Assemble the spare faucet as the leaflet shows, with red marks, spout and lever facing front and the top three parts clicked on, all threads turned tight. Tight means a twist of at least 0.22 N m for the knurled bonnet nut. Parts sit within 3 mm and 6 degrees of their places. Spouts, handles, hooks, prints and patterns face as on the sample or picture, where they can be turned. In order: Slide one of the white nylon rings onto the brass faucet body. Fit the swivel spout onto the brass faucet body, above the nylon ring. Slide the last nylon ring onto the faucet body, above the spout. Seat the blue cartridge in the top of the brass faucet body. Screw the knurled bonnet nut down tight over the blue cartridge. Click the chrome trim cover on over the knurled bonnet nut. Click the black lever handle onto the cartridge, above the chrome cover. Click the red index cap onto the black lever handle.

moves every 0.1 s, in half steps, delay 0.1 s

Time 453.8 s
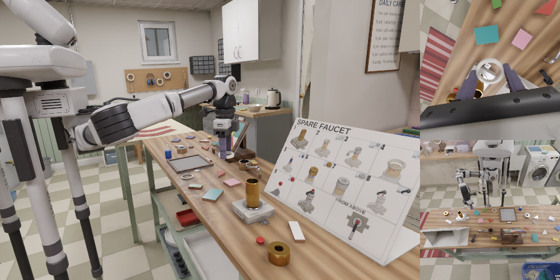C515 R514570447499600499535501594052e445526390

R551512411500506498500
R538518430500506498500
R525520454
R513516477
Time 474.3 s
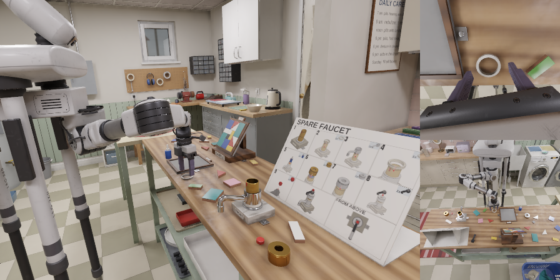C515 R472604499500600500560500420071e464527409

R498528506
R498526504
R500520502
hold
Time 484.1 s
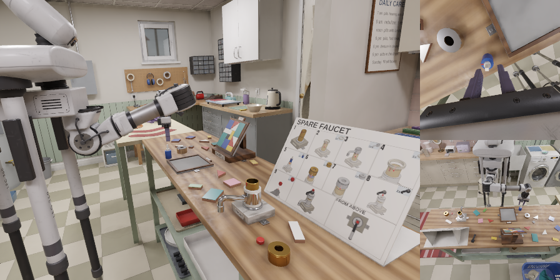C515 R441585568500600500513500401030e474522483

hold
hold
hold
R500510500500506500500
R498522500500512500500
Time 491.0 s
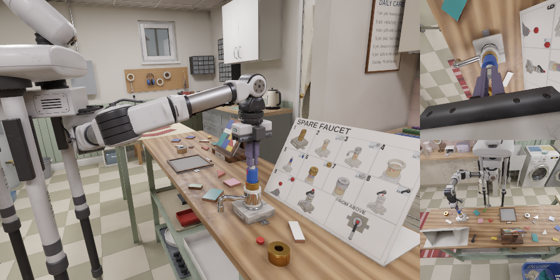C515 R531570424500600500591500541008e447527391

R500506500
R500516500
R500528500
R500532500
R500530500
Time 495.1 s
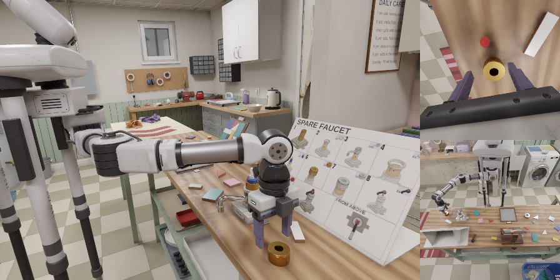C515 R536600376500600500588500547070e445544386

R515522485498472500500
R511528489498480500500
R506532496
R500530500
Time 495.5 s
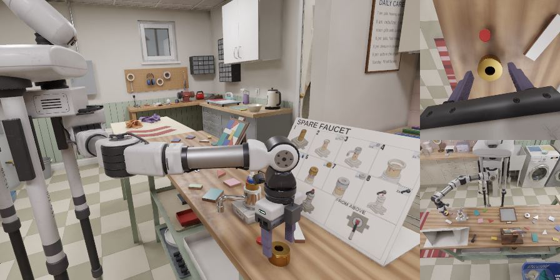C515 R538604374500600499581500559070e448546388

R500524502
R500514500
hold
hold
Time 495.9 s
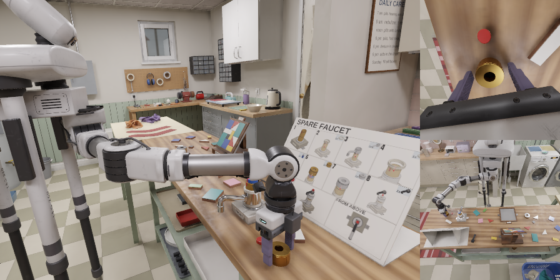C515 R538609373500600499580500560070e448549388

hold
R500500500500500500460
R500500500500500500460
R500500500500500500460
hold
R500500500500500500460
R500500500500500500460
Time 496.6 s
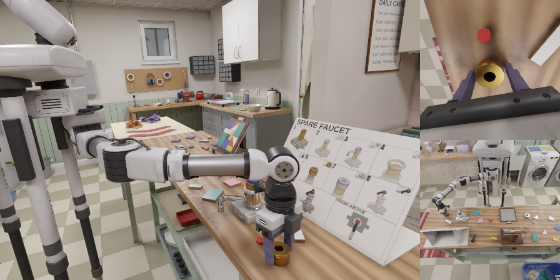C515 R538609373500600499580500560052e448549388

R500500500500500500490
R500500500500500500490
R500494500500500500490
R500480500
R498456506500498500500
R497430514500492500500
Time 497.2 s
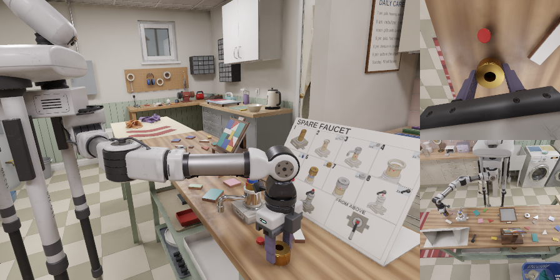C515 R538607373500600499580500560050e448548388

R496412532500484500500
R493402551500474500500
R492404567500468502500
R491410577500462502500
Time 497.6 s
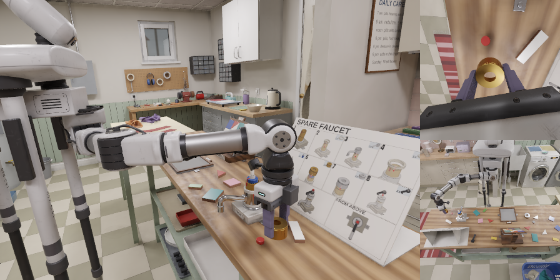C515 R537589381501600499572500569050e446537387

R491422583500460502500
R489432585500458500500
R489442583502460500500
R489448583502460500500
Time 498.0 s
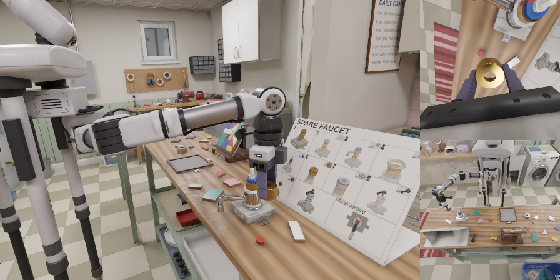C515 R535575395500600499553501585050e445531388

R491456583500458500500
R491464585500458502500
R491476581500460502500
R490488573500464500500
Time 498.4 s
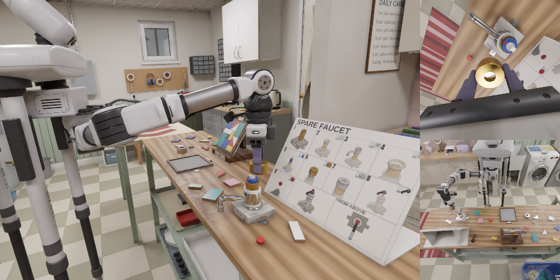C515 R533565414500600499524501597050e447526391

R493502557500472500500
R496514534502484500500
R499518516502492500500
hold
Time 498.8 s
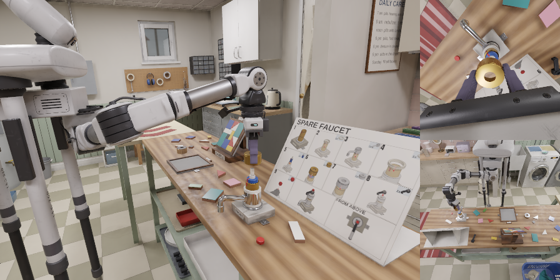C515 R531566424500600499507501600050e448527392

hold
hold
R500508500
R500518500500500502500
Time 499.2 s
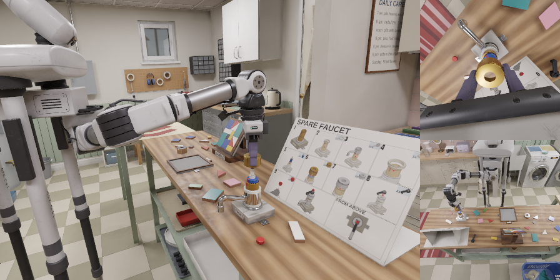C515 R531568424501600500506500600050e448528391

R498528500
R498534500
R498538500
R500538500
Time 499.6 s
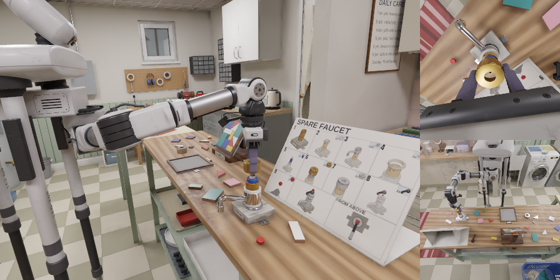C515 R531573424500600500506500600050e448530391

R502532500
R500526500
R500518500
R500514500
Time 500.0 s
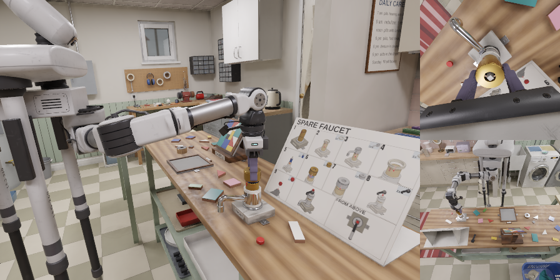C515 R531579424500600500506500600050e448533390

R500512500
R500510500
R500506500
hold
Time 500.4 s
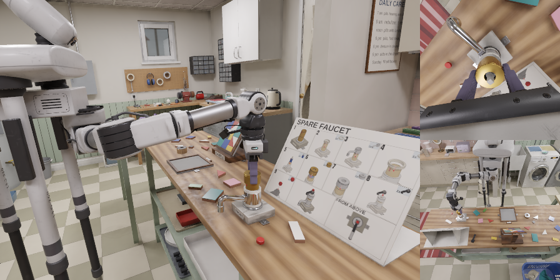C515 R531582424500600500506500600050e447535389

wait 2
R500504500
R500508500
R500510500
R500508500500506500500
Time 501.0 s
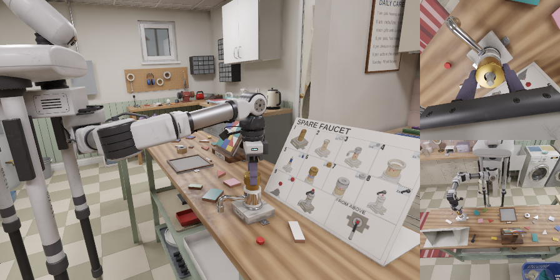C515 R531583424500600500506500600050e447535389

R500506500500528500500
R500504500500556500500
R500504500500586500500
R500504500500608500500
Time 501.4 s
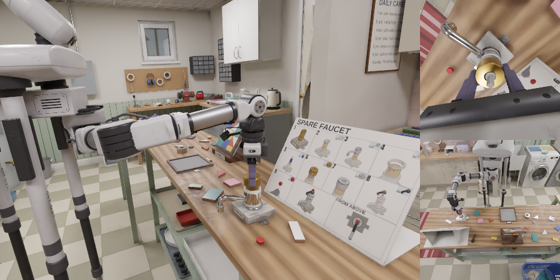C515 R531584424500600500530500595050e447535389

R500504500500618500500
R500504500500620500500
R500504500500620500500
R500504500500620500500
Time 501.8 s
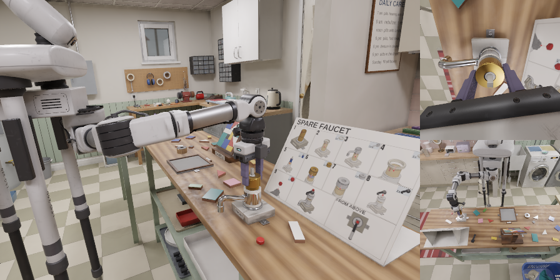C515 R531584424500600500589500545050e447533389

R500504500500620502500e500494502
R500504502500622502500
R500504502500622502500
R500504502500620502500
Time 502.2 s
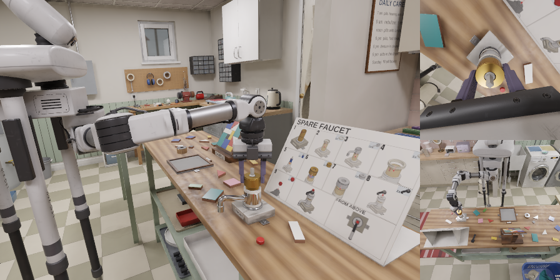C515 R531584424500600500597500475050e447531389

R500504502500620502500
R500504502500620502500
R500504502500620502500
R500504502502620502500
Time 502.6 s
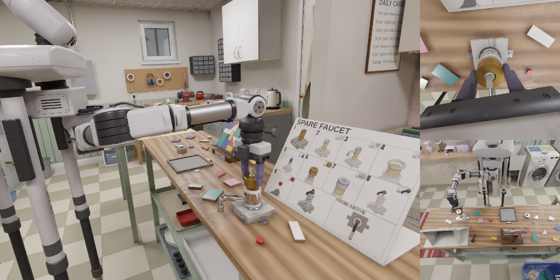C515 R531584424500600500539500408050e446527390

R500504502502622500500
R500504502502622500500
R500506502502620500500
R500506502502620500500
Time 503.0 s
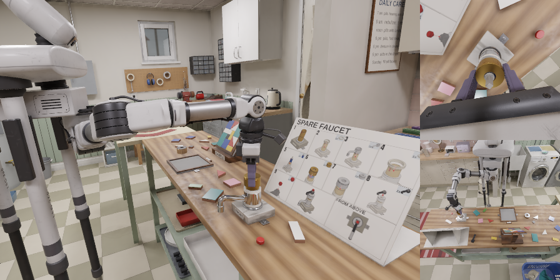C515 R531584424501600500458500409050e445523391

R500506502502620500500e500488504
R500506502502620500500
R500506502502620500500
R500506502500622500500e500500500
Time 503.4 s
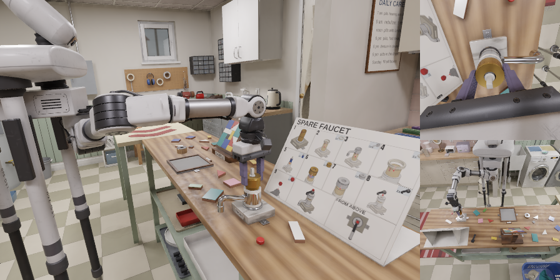C515 R531584424501600500409500458050e445520392

R500506502500622500500
R500506502500618500500
R500506502500602500500
R500506502500580500516e500492504
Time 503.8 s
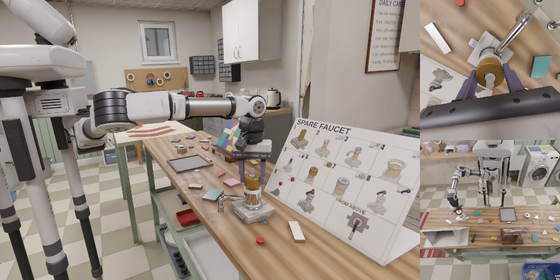C515 R531584424500600499408501538050e445519393

R500506502500550500500
R500506502500524500500
hold
hold
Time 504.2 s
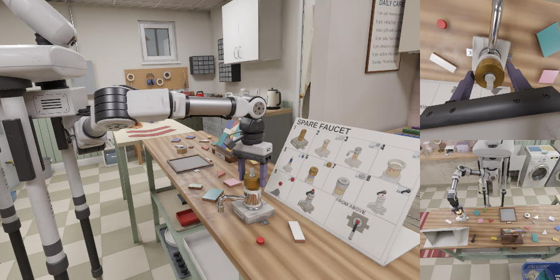C515 R531585424500600499430501571066e445517394

hold
hold
R500500500500474500500
R500500500500444500500
R500500500500414500500
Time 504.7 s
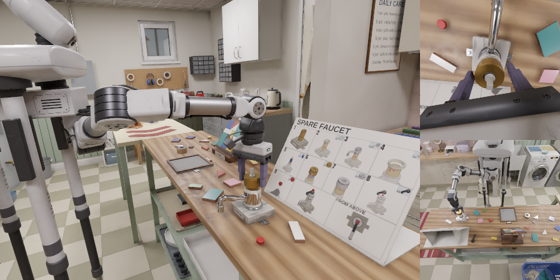C515 R531584424500600499426501567066e445517394

R500500500500398500500
R500500500502388500500
R500500498500386500500
R500500498500384500500
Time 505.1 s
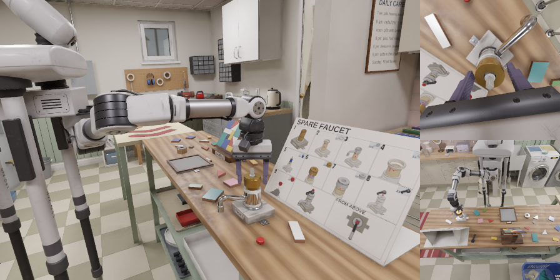C515 R531584424500600500400500498066e445522392

R500500500500384500500
R500500500502386500500
R500500500500386498500
R500500500500386498500
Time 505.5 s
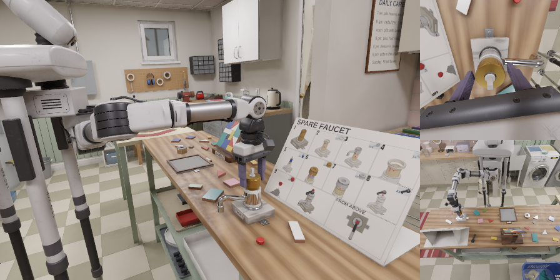C515 R531584424500600500424500434066e446525391

R500500500500384500500
R500500500500384500500
R500500500500384500500
R500500500500386500500
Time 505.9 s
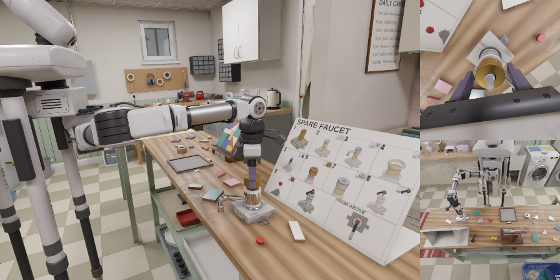C515 R531584424500600501504501400066e446529390

R500500500500386500500
R500500500500386500500
R500500500500384500500
R500500500500384500500
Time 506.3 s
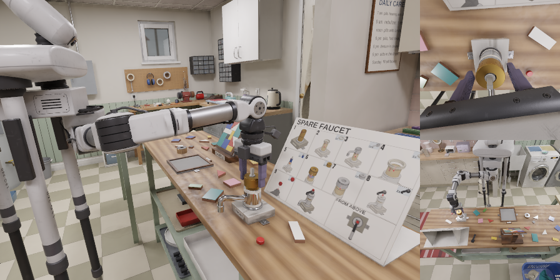C515 R531584424500600500573500432066e447532389

R500500500502386500500
R500500500502386500500
R500500498500386500500
R500500500500384498500
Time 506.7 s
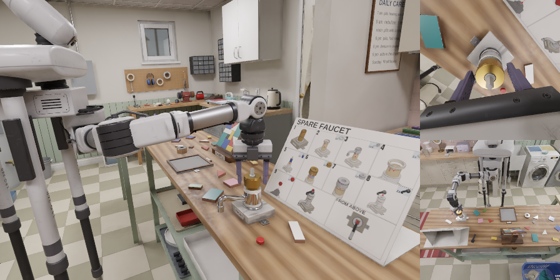C515 R531584424499600501600501505066e447535389

R500500500500384500500
R500500500500384500500
R500500500500386500500
R500500500500386500500
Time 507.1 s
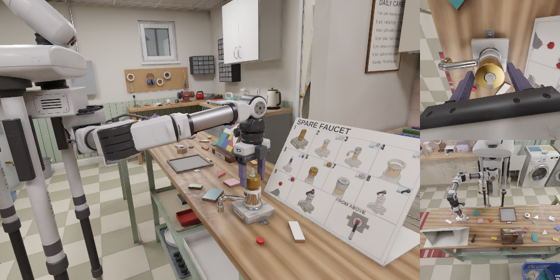C515 R531584424499600500574501568066e447536389

R500500500500388500500
R500500500500402500500
R500500500500424500500
R500500500500456500500
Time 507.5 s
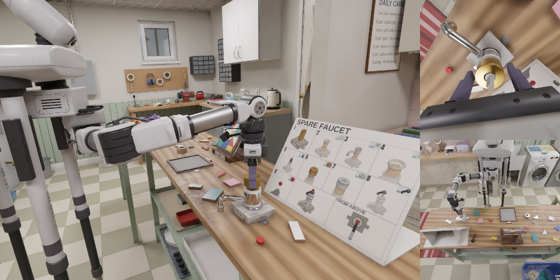C515 R531584424499600500508500600066e448537389

R500502500500482500500
hold
R500500500500500500460
R500500500500500500460
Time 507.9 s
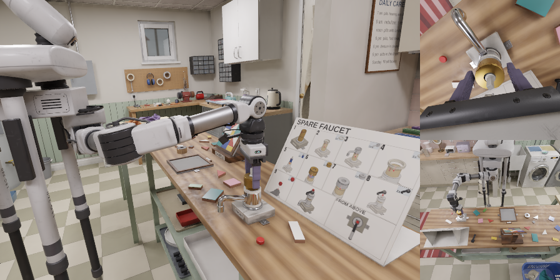C515 R531584424499600500488500599066e448538389

R500500500500500500460
hold
hold
R500500500500500500460
R500500500500500500490
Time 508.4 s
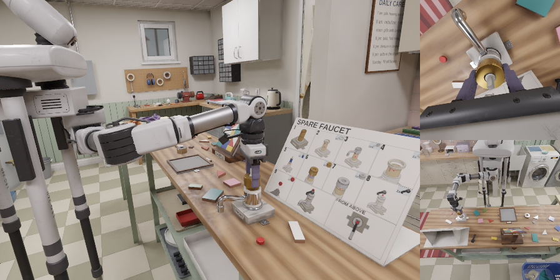C515 R531585424499600500488500599049e448538389

R500500500500500500490
R500500500500506500490
R500500500500528500500
R500500500500554500500
R500500500500582500500
R500500500500602500500
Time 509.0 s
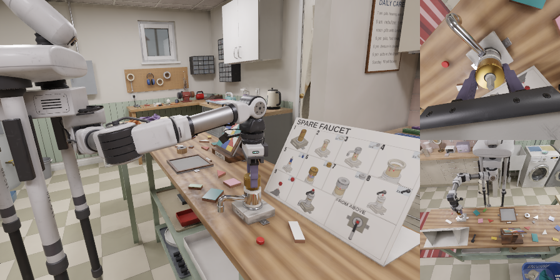C515 R531585424499600500506500600049e448537389

R500500500500614500500
R500500500500616500500
R500500500500616500500e500498500
R500500500500616500500
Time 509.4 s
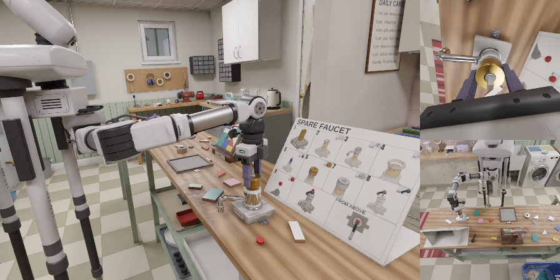C515 R531585424500600500571500570049e447536389

R500500500500616500500
R500500500500616500500
R500500500500616502500
R500500500500616502500
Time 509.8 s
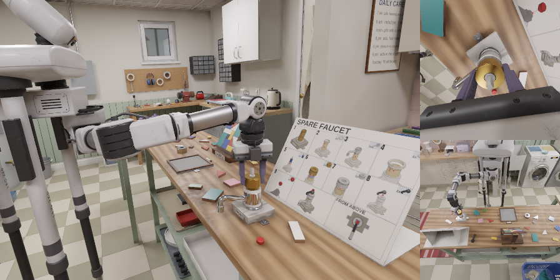C515 R531585424500600500600500498049e447535389

R500500502500616502500
R500500502500616502500
R500500502500616502500
R500500500500616502500
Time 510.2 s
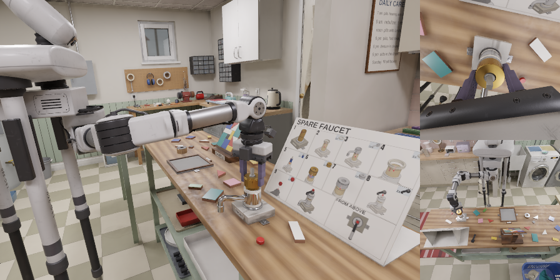C515 R531585424500600500568500427049e446532389

R500500500500616502500
R500500502502616502500
R500500502502616502500
R500500502502616502500
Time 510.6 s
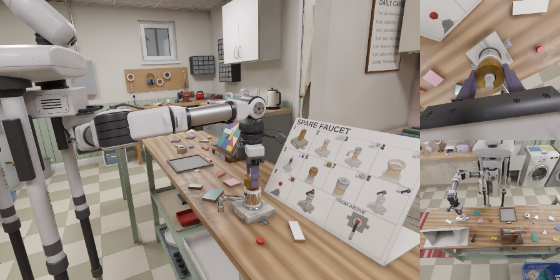C515 R531585424501600500485500401049e446528390

R500500502502616500500
R500502502502616500500e498490502
R500502502502614500500
R500502502502614500500
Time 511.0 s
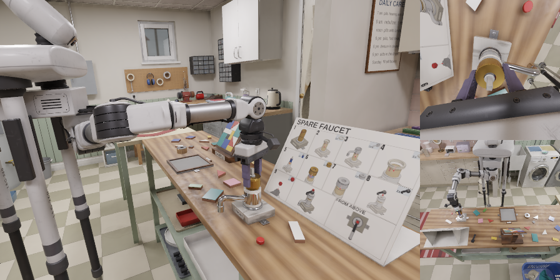C515 R531585424501600500425500434049e446525390

R500502502502616500500
R500502502502616500500
R500502502502616500500
R500502502500612500500
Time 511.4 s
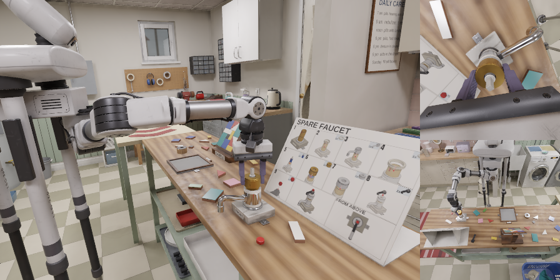C515 R531585424500600499401500516049e445520392

R498502502500598500500
R498502502500578500517
R498502502500548500500
R500502502500522500500
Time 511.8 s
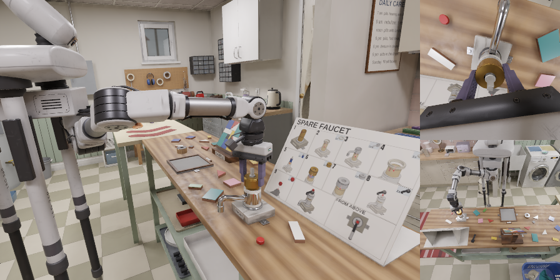C515 R531585424500600499426501568049e445517393

hold
hold
hold
hold
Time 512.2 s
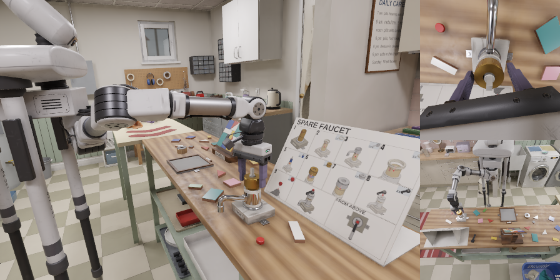C515 R531585424500600499433501575066e445517394

hold
hold
R500500500500474500500
R500500500500444500500
R500500500500414500500
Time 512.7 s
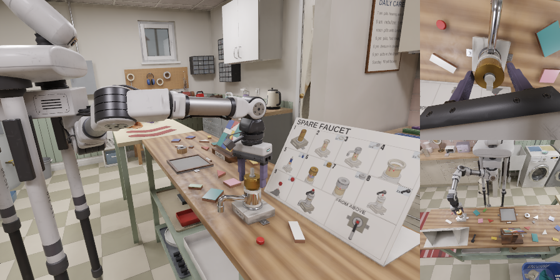C515 R531585424500600499426501567066e445517394

R500500500500396500500
R500500500502386500500
R500500500500384500500
R500500498500384500500
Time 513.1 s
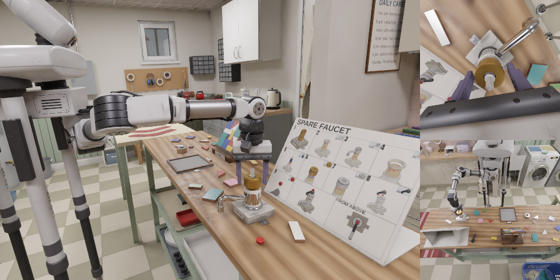C515 R531585424500600500400500492066e445522392

R500500500500384498500
R500500500502384500500
R500500500500384500500
R500500500500384500500
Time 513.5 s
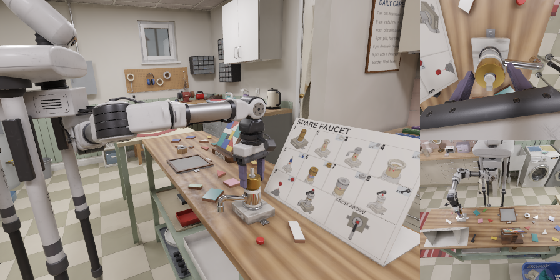C515 R531585424500600501429501430066e445525390

R500500500500384498500
R500500498500384500500
R500500500500384500500
R500500502500384500500
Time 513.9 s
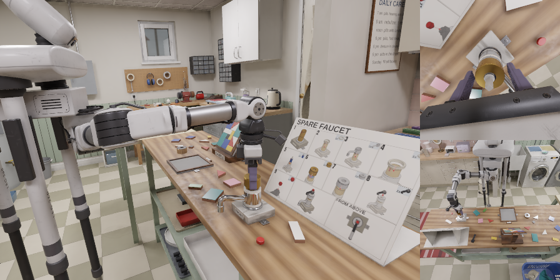C515 R531585424500600500510500401066e446529390

R500500500500384500500
R500500500500384500500
R500500500500384500500
R500500500500384500500
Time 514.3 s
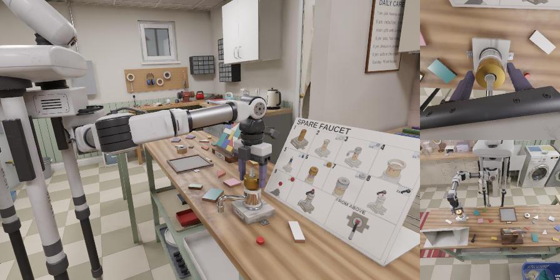C515 R531585424500600500572500431066e447532389

R500500500502384500500
R500500500502384500500
R500500498500384500500
R500500498500384500500
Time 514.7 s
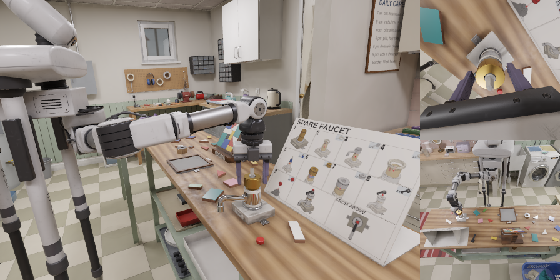C515 R531585424499600500599501513066e447535389

R500500500500384500500
R500500500500384500500
R500500500500384498500
R500500500500384500500
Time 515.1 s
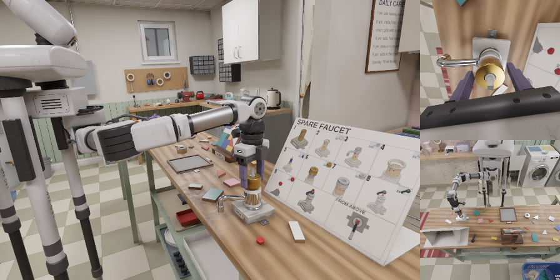C515 R531585424500600500560500580066e447537389

R500500500500388500500
R500500500500402500500
R500500500500422500500
R500500500500454500500
